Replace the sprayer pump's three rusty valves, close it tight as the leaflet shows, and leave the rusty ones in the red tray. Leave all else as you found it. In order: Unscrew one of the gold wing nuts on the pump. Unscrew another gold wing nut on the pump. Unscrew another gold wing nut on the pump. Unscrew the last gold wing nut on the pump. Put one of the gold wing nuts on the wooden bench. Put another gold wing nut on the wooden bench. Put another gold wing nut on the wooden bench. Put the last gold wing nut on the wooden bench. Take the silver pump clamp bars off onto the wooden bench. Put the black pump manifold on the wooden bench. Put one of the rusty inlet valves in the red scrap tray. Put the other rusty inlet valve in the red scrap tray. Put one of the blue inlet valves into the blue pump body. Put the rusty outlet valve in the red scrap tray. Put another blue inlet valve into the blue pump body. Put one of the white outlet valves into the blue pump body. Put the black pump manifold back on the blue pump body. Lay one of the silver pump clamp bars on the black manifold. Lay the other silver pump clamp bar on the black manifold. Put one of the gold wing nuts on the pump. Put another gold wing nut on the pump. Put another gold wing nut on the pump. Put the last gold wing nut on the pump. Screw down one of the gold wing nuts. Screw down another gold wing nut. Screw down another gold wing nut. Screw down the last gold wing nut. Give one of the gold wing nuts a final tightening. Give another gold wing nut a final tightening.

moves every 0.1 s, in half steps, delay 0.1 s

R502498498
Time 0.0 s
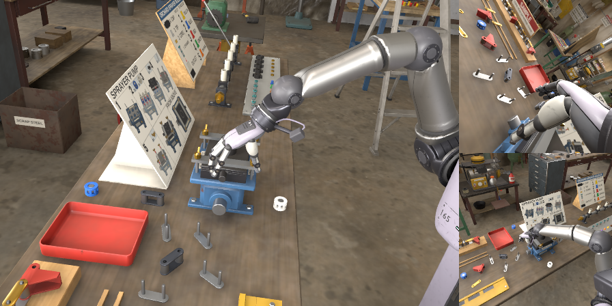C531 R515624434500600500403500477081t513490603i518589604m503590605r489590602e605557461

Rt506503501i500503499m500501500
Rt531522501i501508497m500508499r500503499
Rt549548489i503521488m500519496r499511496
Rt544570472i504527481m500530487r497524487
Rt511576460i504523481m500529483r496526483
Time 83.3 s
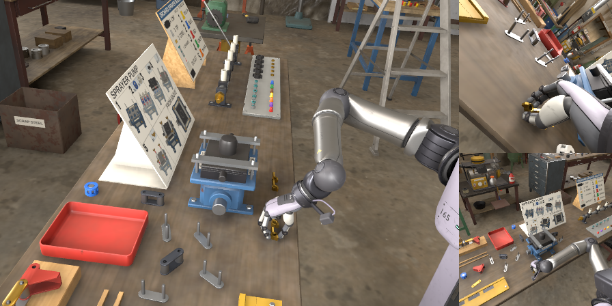C531 R541667433500600500400500509018t512522605i520552605m504552605r492536547e583611504

Rm501505500r500498506
Rr500499504
R502492498r500500503
R502458498r500500502
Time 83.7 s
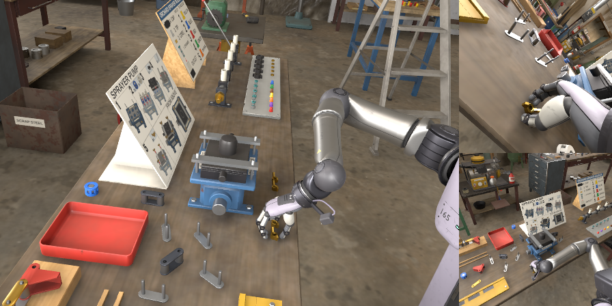C531 R541667433500600500400500509027t512519604i520559605m505559605r492534553e583611504

R502418498
R500386500
R502372500e510456500
R502368500e510458500
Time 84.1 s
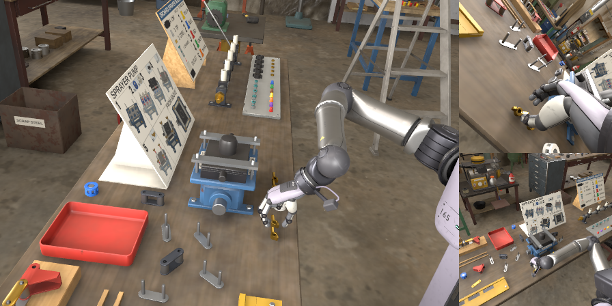C531 R541655433500600500400500509027t512519605i520559605m505559605r492534555e584607504

R502366498
R502366498
R500368500t501496500i500504500m500505500
R491382512500502500500t501488500i500512500m500513500
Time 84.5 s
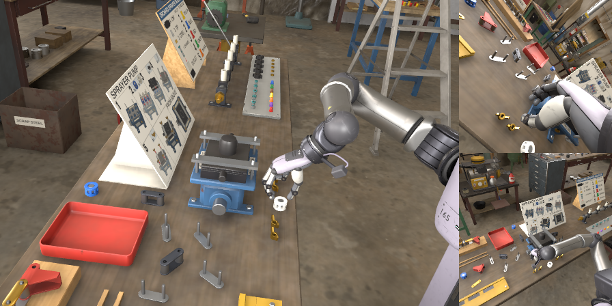C531 R541635433500600500400500509028t512519605i520559605m505559605r492534555e585600504

R479402529500504500500t500483500i500517500m500517500
R457436558500508500500e515494517
R436464583500512500500e517512529
R423484603500514500500t500497500e518522535
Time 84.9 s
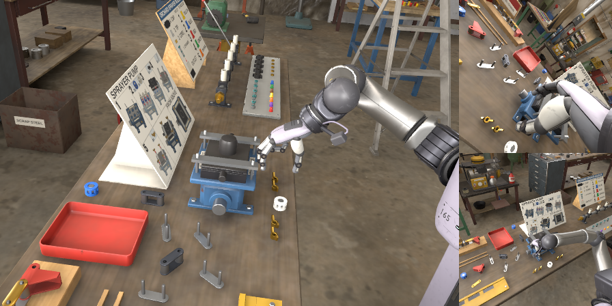C531 R537620438500600500401500512060t512503605i520576605m506575606r492534555e587594504

R417494610500514500500e519522533
R415498612500514502500e517520529
R415500614502514502500e513516523
R413500614502514502500e507514514
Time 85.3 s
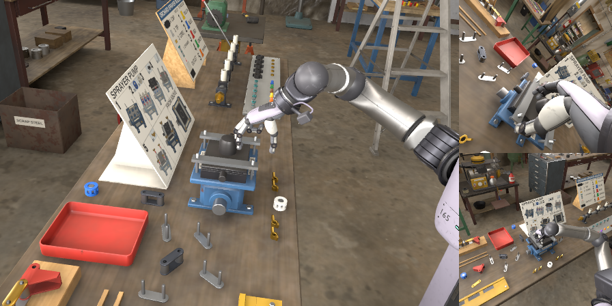C531 R524619455501600500402501519062t512502605i520577605m506576605r492534555e590598509

R419502610502514500500
R438506583
R464512550
R483512523500504502500
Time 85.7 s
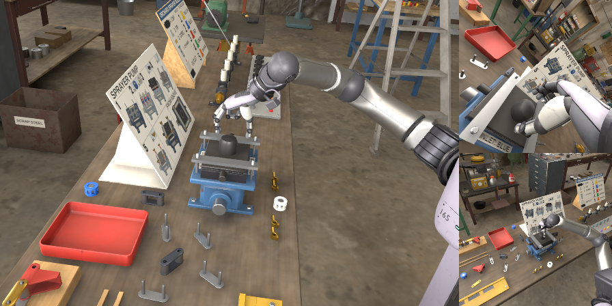C531 R512620471501600500403501525062t512502605i520577605m506576605r492534555e591599510

hold
hold
R502500498
hold
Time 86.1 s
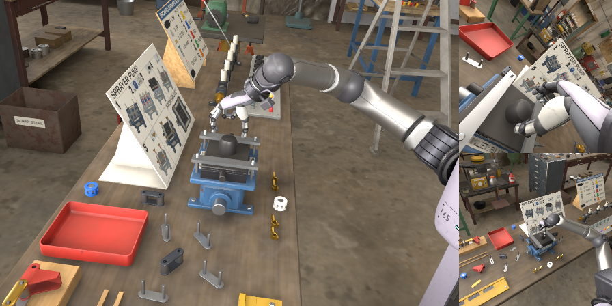C531 R510621473500600500404500527062t512502605i520577605m506576605r492534555e591600511

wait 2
R502512498
R504524498
R504536498
R502540498
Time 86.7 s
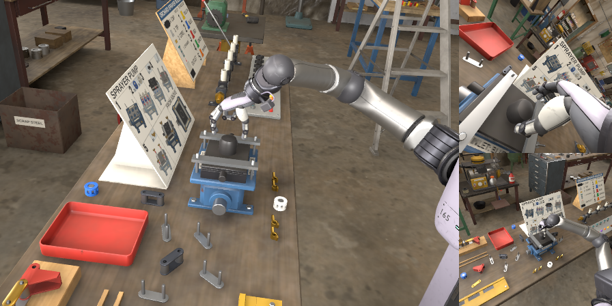C531 R511623473500600500404500527062t512502605i520577605m506576605r492534555e591601511

R502542498
R502540500t500503500i500495500m500496500
R502532498t500504500i500494500m500495500
Rm500495500
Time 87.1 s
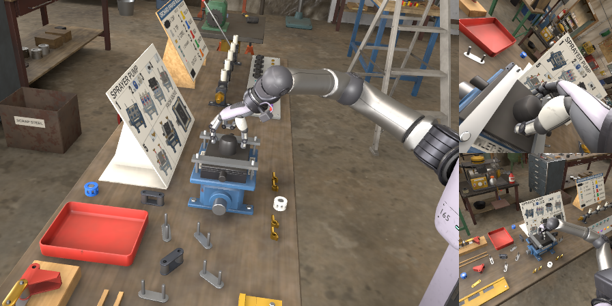C531 R511629473500600500404500527061t512502605i520576605m505576605r492534555e592603513

Rt500504500i500494500m500495500
Rt500504500i500495500m500495500
Ri500495500m500495500
Rt500504500i500495500m500495500
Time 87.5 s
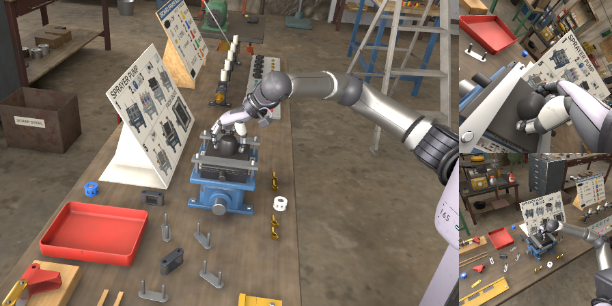C531 R511632473500600500404500527050t512507605i520568605m505569606r492534555e592603513

Rt500504500i499500500m500495500
Rt500504500i500501500m500500499
Rt500504500i500501500m500501500
Rt500499500m500499500
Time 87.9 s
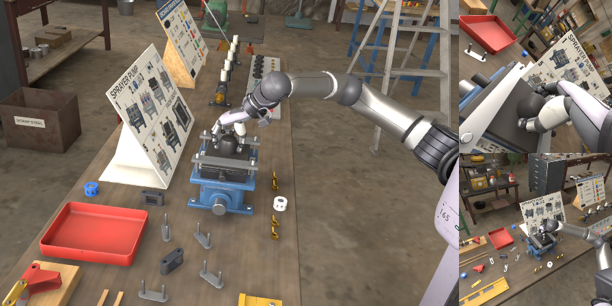C531 R511632473500600500404500527043t512511605i520567605m505566606r492534555e592603513

Rt501507499i500496500m500493499
Rt501515497i499491499m500490497r500500498
Rt502522496i499489499m499488497
Rr500500497
Rt501522495i499489498m500487497
Rt501521495m500487497r500500498
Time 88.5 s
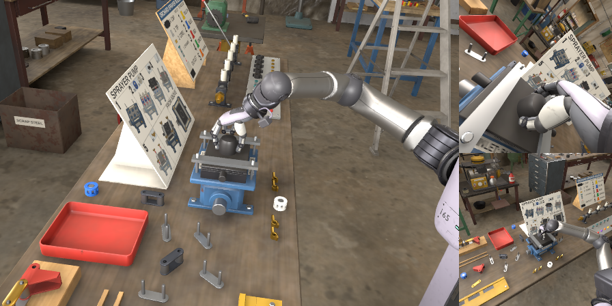C531 R511632473500600500404500527040t513514604i520566605m505566605r492534552e592603513

Rt501518496i499490498m500488497r500500498
Rt501515498i499492499m500490498r500500498
Rr500500498
Rr500500498
R502494498r500501498
R502486498
R504478498
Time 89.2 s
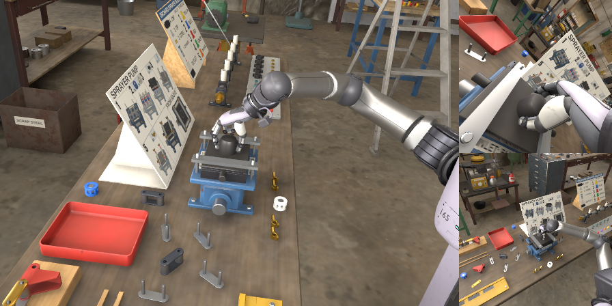C531 R511632473500600500404500527040t513513605i520565605m505565606r492534549e592603513

R504470498t500517497r500501499
R504462498t501519496i499491499m500489497
R504456498t501522495i499490498
R504442496t501523495m500488496e496488492
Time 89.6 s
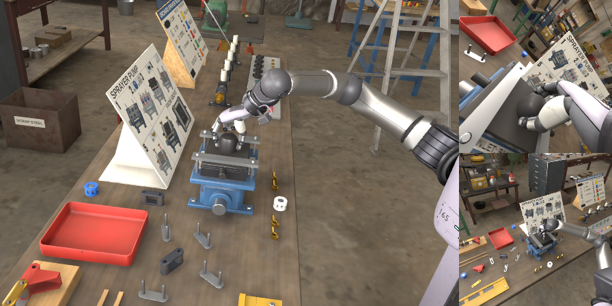C531 R511630473500600500404500527040t513513605i520565605m505565606r492536547e592602513

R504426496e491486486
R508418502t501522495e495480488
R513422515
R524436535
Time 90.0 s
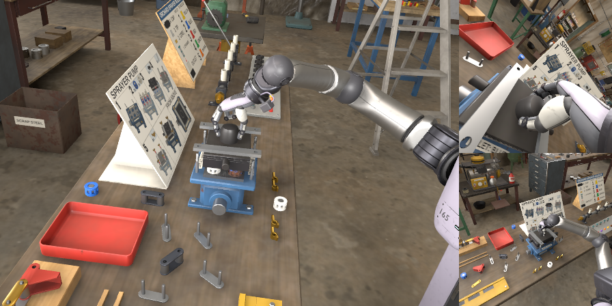C531 R511621473500600500404500527039t513513605i520564605m506565606r492536547e591600511

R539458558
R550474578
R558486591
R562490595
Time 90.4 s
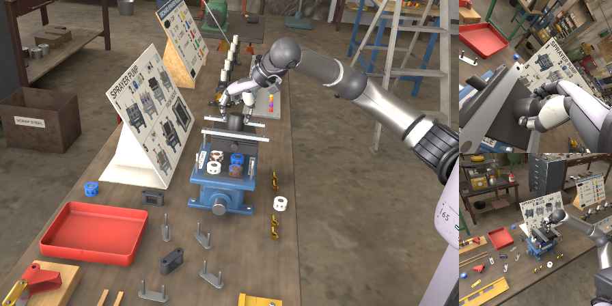C531 R515614480500600500404500527038t513514605i520563605m506565606r492536547e595599515

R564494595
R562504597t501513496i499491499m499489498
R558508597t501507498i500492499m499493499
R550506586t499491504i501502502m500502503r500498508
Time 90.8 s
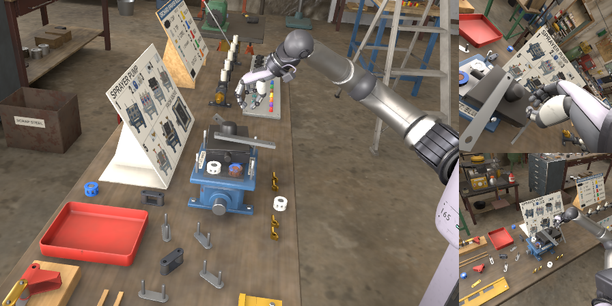C531 R524613496499600500404499527007t514534600i519554603m505553602r492536547e605604524

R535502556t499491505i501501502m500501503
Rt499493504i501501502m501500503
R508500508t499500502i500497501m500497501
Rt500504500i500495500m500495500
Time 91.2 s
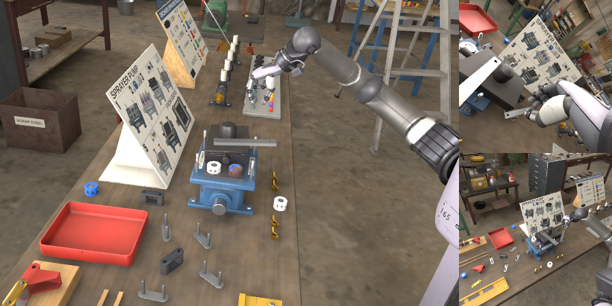C531 R530614506500600500404500527012t513528604i520553605m505551605r492534555e612608528

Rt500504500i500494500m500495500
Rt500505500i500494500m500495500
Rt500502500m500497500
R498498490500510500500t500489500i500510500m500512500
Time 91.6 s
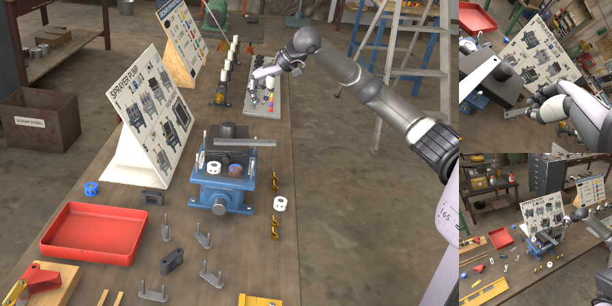C531 R531614507500600500404500527002t513532604i520547606m505546605r492534555e612608528

R495498478500524498500t500484500i500515499m500516500
R489498467500538498500t500486500
R488498461500548496500
R488500459500552496500i500503500
